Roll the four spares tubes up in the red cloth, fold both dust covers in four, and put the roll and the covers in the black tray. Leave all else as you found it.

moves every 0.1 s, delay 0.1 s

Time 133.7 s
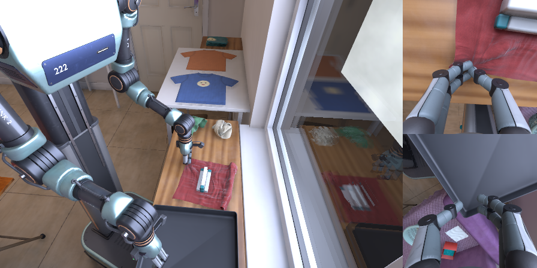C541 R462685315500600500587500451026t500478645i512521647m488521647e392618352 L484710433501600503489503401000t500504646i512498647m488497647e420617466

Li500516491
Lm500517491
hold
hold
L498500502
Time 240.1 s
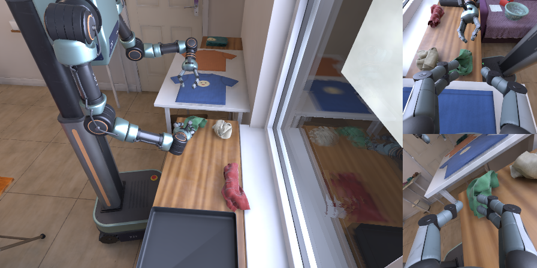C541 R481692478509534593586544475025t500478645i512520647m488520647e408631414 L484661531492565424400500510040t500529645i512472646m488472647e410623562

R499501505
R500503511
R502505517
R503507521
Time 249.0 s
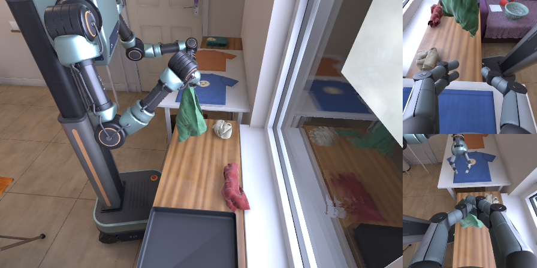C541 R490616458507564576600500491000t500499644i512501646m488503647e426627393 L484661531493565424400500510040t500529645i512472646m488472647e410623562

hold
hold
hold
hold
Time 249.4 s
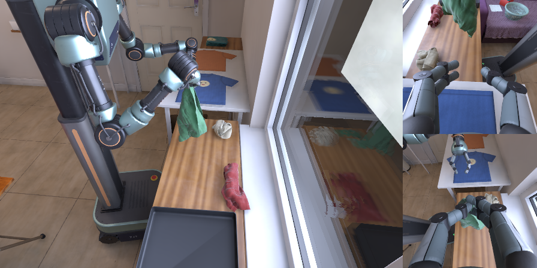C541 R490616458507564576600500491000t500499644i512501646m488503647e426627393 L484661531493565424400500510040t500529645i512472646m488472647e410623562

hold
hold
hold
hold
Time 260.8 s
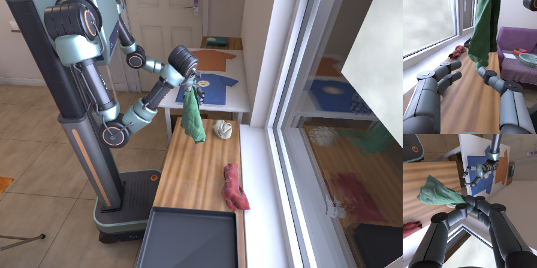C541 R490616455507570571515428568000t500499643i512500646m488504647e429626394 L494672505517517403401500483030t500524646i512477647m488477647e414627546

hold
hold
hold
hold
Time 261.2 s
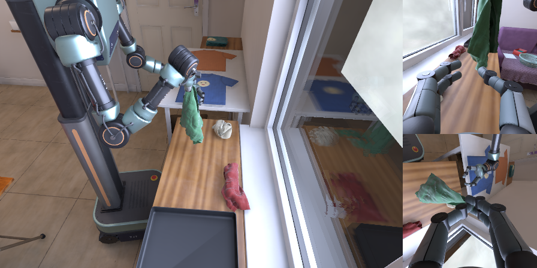C541 R490616455507570571515428568000t500499643i512500646m488504647e429626394 L494672505517517403401500483030t500524646i512477647m488477647e414627546

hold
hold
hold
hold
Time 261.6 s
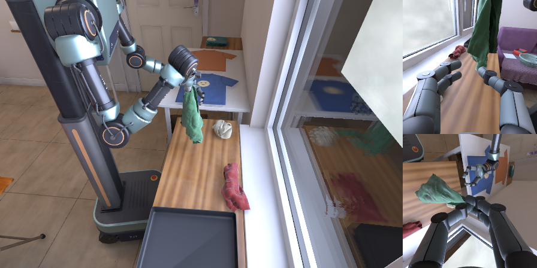C541 R490616455507570571515428568000t500499643i512500646m488504647e429626394 L494672505517517403401500483030t500524646i512477647m488477647e414627546

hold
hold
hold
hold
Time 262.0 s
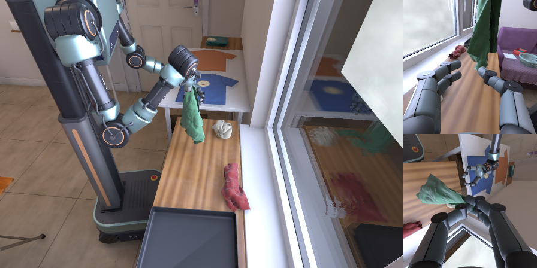C541 R490616455507570571515428568000t500499643i512500646m488504647e429626394 L494672505517517403401500483030t500524646i512477647m488477647e414627546

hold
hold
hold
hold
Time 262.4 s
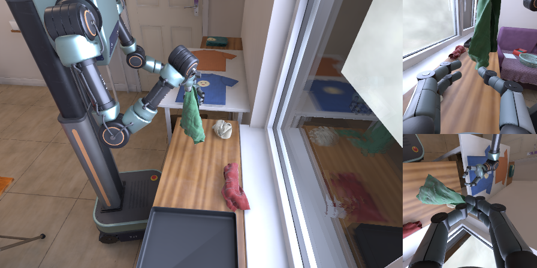C541 R490616455507570571515428568000t500499643i512500646m488504647e429626394 L494672505517517403401500483030t500524646i512477647m488477647e414627546

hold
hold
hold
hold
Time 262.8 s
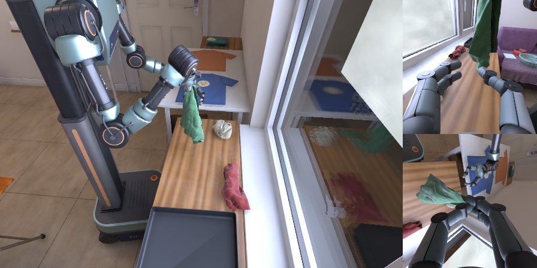C541 R490616455507570571515428568000t500499643i512500646m488504647e429626394 L494672505517517403401500483030t500524646i512477647m488477647e414627546

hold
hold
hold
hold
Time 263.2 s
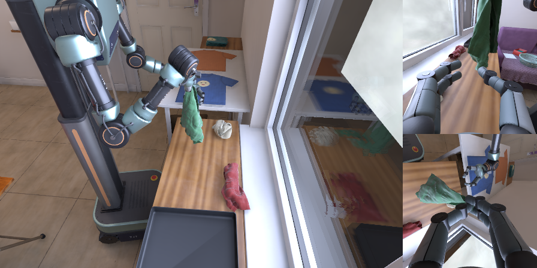C541 R490616455507570571515428568000t500499643i512500646m488504647e429626394 L494672505517517403401500483030t500524646i512477647m488477647e414627546

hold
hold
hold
L496499495t500503500i500497500m500497500
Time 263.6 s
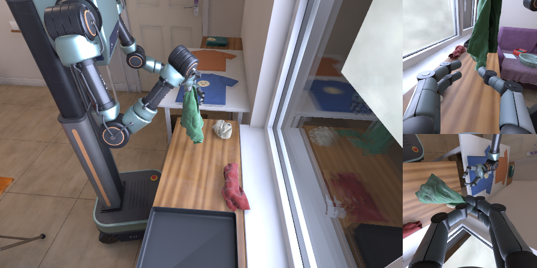C541 R490616455507570571515428568000t500499643i512500646m488504647e429626394 L494672505517517403401500483030t500524646i512477647m488477647e414627546

L492500489499500499500
L488500482498499499500
L486501478497499500500
L485501476497499499500
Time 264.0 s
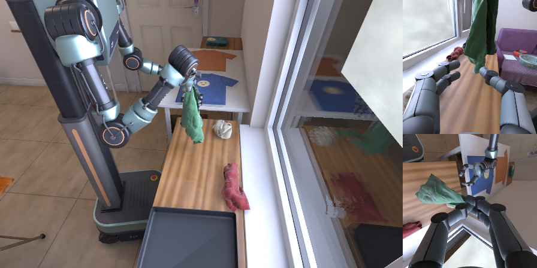C541 R490616455507570571515428568000t500499643i512500646m488504647e429626394 L490672498518515403402500482036t500527646i512474647m488474647e409629542

L485501476497499499500
L485501476497500499500
L486501477497500499500
L485501476497499499500
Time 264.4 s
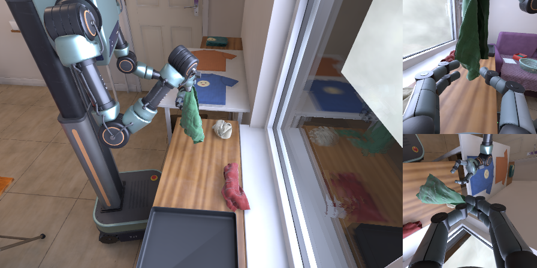C541 R490616455507570571515428568000t500499643i512500646m488504647e429626394 L483673488519510402402500481036t500527646i512474647m488474647e402630535

L485501476497499499500
L485501476497499500500
L485501477497500500500
L488501481497500499500
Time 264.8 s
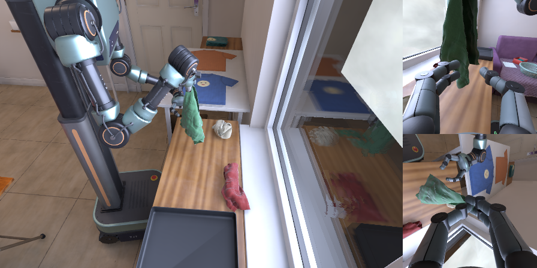C541 R490616455507570572515428568000t500499643i512500646m488504647e429626394 L477673478520506402402500480036t500527646i512474647m488474647e397631528

L491501486
L495500494
hold
hold
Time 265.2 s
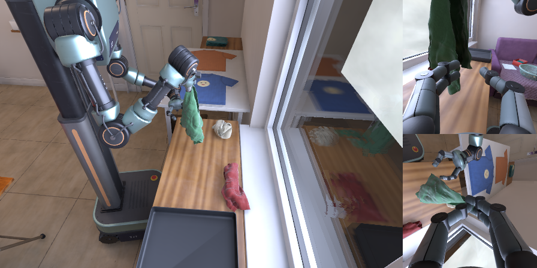C541 R490616455507570572515428568000t500499643i512500646m488504647e429626394 L475674474520504402402500480036t500527646i512474647m488474647e395631525

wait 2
L500499497t500497500i500503500m500503500
L500499494t500497499i500503499m500503499
L501500491t500490497i500508498m500508498
L501500489t500497499i500503499m500503499
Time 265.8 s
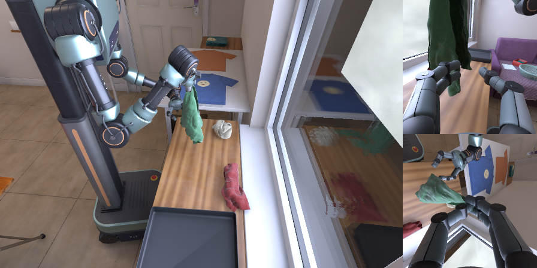C541 R490616455507570572515428568000t500499643i512500646m488504647e429626394 L475674472520504402402500480031t500524645i512476646m488477646e395630523

L502500488t500492498i500507499m500507499
L502500488t500501501i500500501m500500501
L502500488t500495499i500504499m500505499
L501499488t500505502i500497501m500497501
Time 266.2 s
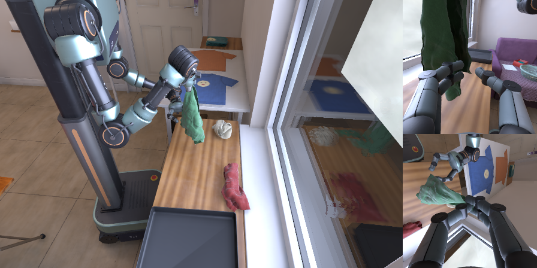C541 R490616455507570572515428568000t500499643i512500646m488504647e429626394 L476674467520504402402500480020t500519644i512481646m488481646e397630520

L501499491m500497501
L500500494
L500499497
L500499499
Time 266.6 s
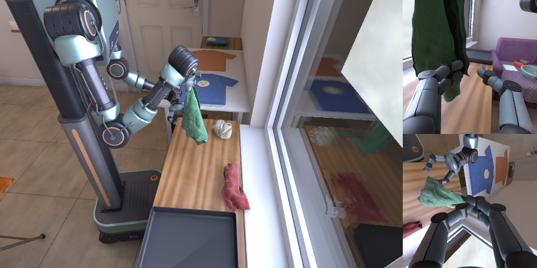C541 R490616455507570572515428568000t500499643i512500646m488504647e429626394 L477674463520504402402500480027t500523645i512479646m488479647e397630518

hold
hold
hold
hold
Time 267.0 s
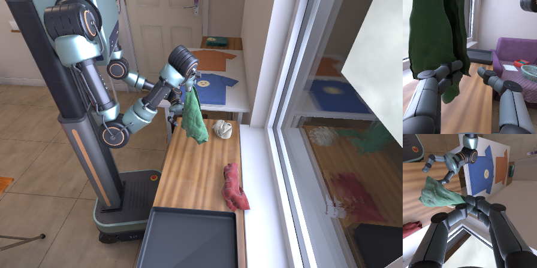C541 R490616455507570572515428568000t500499643i512500646m488504647e429626394 L477674463520504402402500480027t500523645i512479646m488479647e398630518

hold
hold
hold
Lt500495500i500505500m500505500
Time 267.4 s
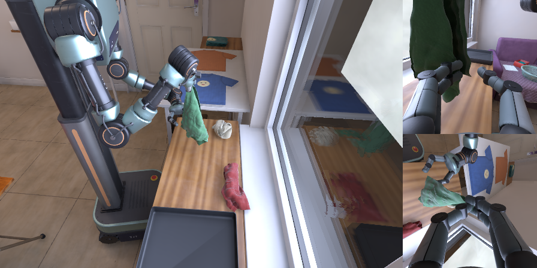C541 R490616455507570572515428568000t500499643i512500646m488504647e429626394 L477674463520504402402500480027t500523645i512479646m488479647e398630518

hold
Lt500495500m500505500
Lt500495500i500505500m500506500
Lt500495500i500505500m500505500
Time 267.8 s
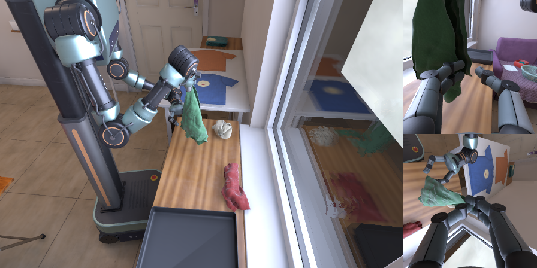C541 R490616455507570572515428568000t500499643i512500646m488504647e429626394 L477674463520504402402500480017t500518645i512483646m488484647e398630518

Lt500495500i500505500m500506500
Lt500495500i500505500m500506500
Lt500495500i500505500m500506500
Lt500495500i500505500m500506500
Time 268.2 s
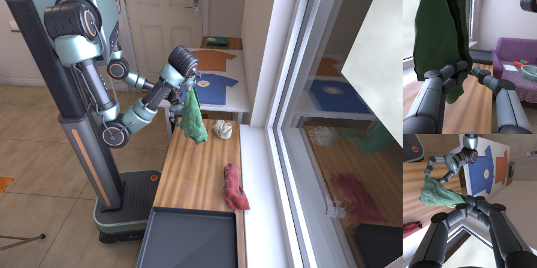C541 R490616455507570572515428568000t500499643i512500646m488504647e429626394 L477674463520504402402500480005t500512645i512489647m488490647e398630518

Lt500495500i500505500m500506500
Lt500495500i500505500m500506500
Lt500495500i500505500m500506499
Lt500494500i500506500m500505499
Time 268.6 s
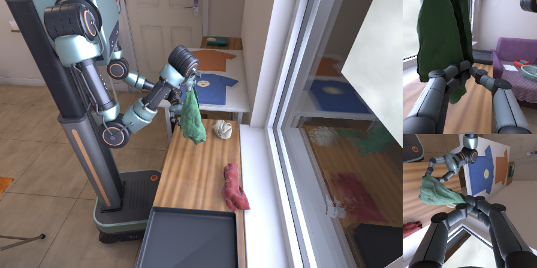C541 R490616455507570572515428568000t500499643i512500646m488504647e429626394 L477674463520504402402500480000t500508646i512494647m488495648e398630518

Lt500496498i500503499m500505498
Lt500485492i500511494m500513494
Lt500476485i500518490m500520489
Lt500473483i500520489m500522487
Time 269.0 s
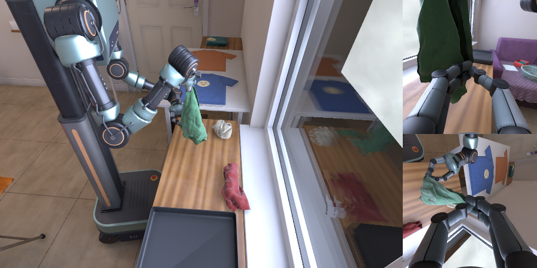C541 R490616455507570572515428568000t500499643i512500646m488504647e429626394 L477674463520504402402500480000t500502644i512498646m488502646e398630518

Lm500518489
Lt500478486m500517490
hold
hold
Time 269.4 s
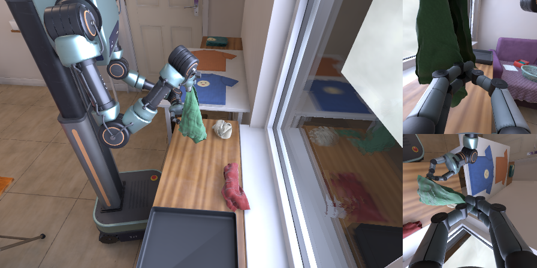C541 R490616455507570572515428568000t500499643i512500646m488504647e429626394 L477674463520504402402500480000t500500644i512499645m488503645e398630518

hold
hold
hold
hold
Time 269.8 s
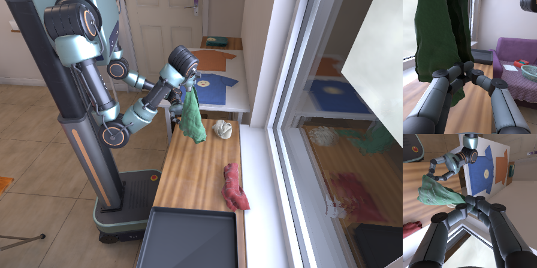C541 R490616455507570572515428568000t500499643i512500646m488504647e429626394 L477674463520504402402500480000t500500644i512499645m488503645e398630518

hold
hold
hold
Lt500481487i500516491m500515491
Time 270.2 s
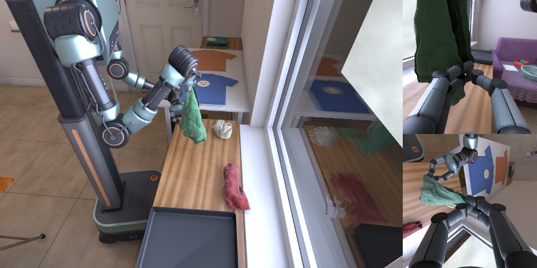C541 R490616455507570572515428568000t500499643i512500646m488504647e429626394 L477674463520504402402500480000t500500644i512499645m488503645e398630518

Lt500496496i500501497m500499498
Lt500519501i500483500m500484500
Lt500529502i500477501m500471502
Li500480502
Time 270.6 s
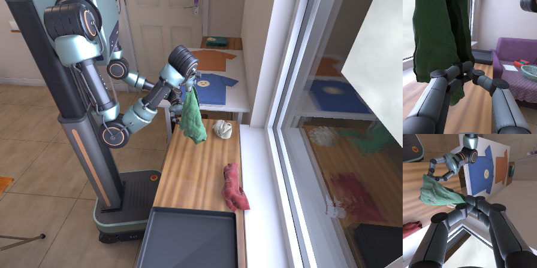C541 R490616455507570572515428568000t500499643i512500646m488504647e429626394 L477674463520504402402500480000t500507643i512492645m488496644e398630518

Lt500517501i500482501m500479501
Lt500507500m500490500
hold
hold
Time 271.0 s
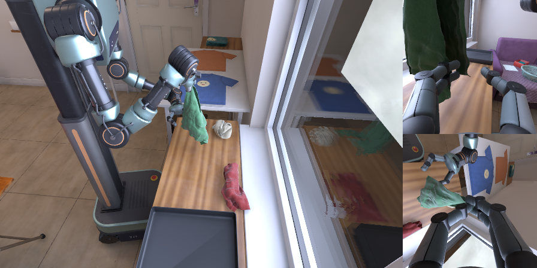C541 R490616455507570572515428568000t500499643i512500646m488504647e429626394 L477674463520504402402500480042t500530645i512471646m488471646e398630518

hold
hold
hold
hold
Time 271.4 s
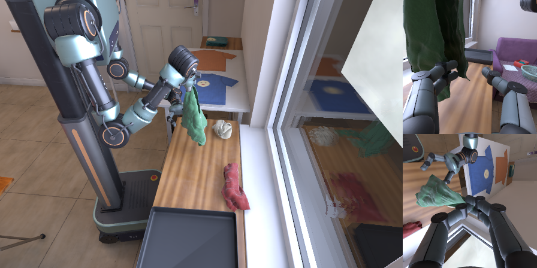C541 R490616455507570572515428568000t500499643i512500646m488504647e429626394 L477674463520504402402500480044t500531646i512470646m488470647e398630518

hold
hold
hold
hold
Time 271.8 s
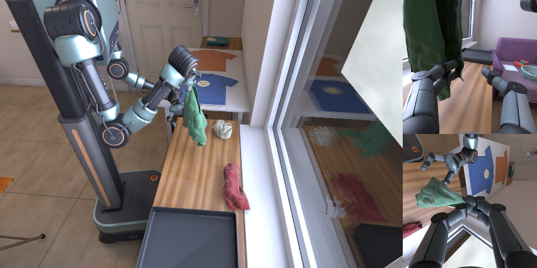C541 R490616455507570572515428568000t500499643i512500646m488504647e429626394 L477674463520504402402500480044t500531646i512470646m488470647e398630518

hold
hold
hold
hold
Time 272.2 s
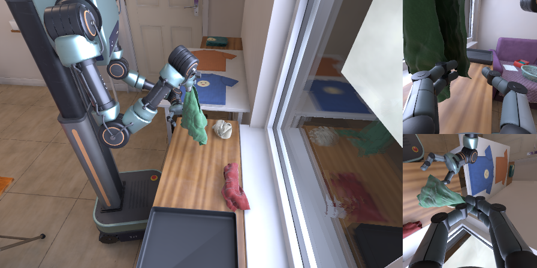C541 R490616455507570572515428568000t500499643i512500646m488504647e429626394 L477674463520504402402500480044t500531645i512470646m488470647e398630518

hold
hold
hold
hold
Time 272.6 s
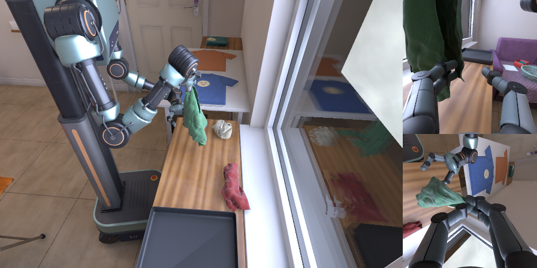C541 R490616455507570572515428568000t500499643i512500646m488504647e429626394 L477674463520504402402500480044t500531646i512470646m488470647e398630518

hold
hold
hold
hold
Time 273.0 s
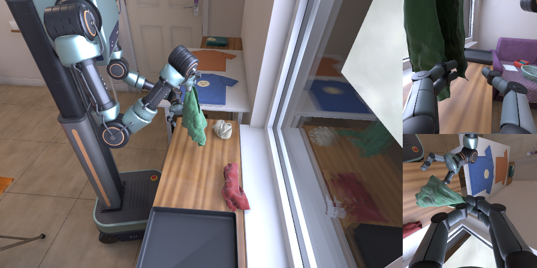C541 R490616455507570572515428568000t500499643i512500646m488504647e429626394 L477674463520504402402500480044t500531646i512470646m488470647e398630518

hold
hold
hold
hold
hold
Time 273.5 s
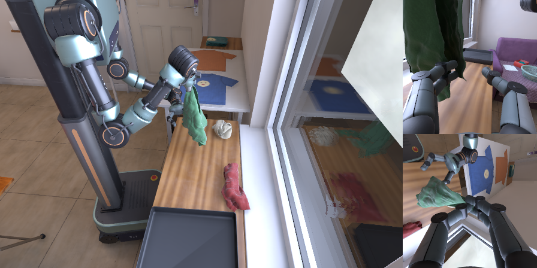C541 R490616455507570572515428568000t500499643i512500646m488504647e429626394 L477674463520504402402500480044t500531646i512470646m488470647e398630518

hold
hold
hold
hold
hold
